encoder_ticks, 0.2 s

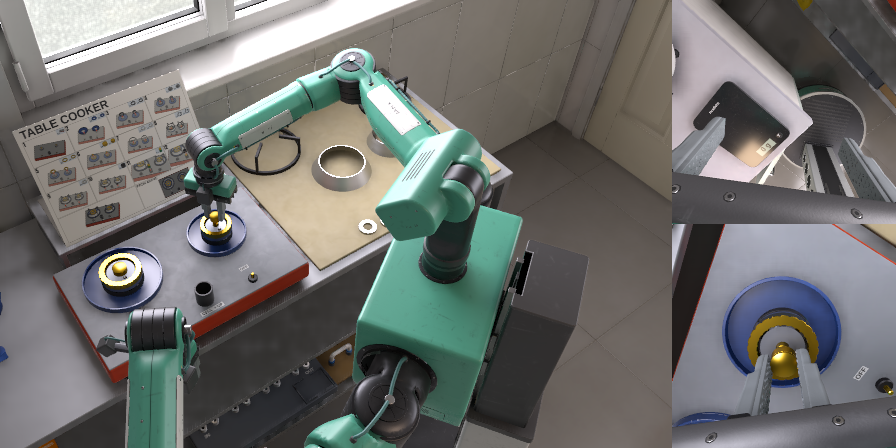R joints 98 40 -108 93 -84 77 -44, 632 -226 146, 0 0 -100, -100 -9 0, 24. L joints 100 70 -77 130 -72 105 -117, 406 311 322, 0 0 -100, 0 -100 0, 110. Torso joints 616. Base. Camera -19 764 1428, 22 -63 -75, -93 -36 3
3168,2508,819,3108,1088,2925,1549,24,3190,2841,1176,3526,1228,3244,717,110,616,0,0,2048

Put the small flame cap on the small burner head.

3166,2507,819,3105,1086,2922,1549,1,3190,2841,1176,3526,1228,3244,717,110,616,0,0,2048
